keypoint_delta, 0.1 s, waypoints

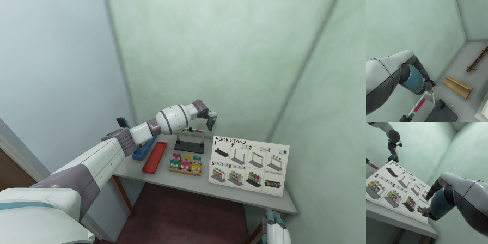R 357 621 229, 35 51 79, 20 -86 47, 15, tips 21 33 153, 23 83 154, 8 54 93. L 205 506 748, 9 98 16, -63 18 -76, 0, tips 22 -43 153, 24 -71 155, 9 -55 79. Base. Head 23 32. Camera 744, 0 53 85, 100 0 0

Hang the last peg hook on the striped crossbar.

R500500500500500500500500500t500500500i499500500m500500499 L497491502498500499495500501t501492497i502508498m500500500 B500500500
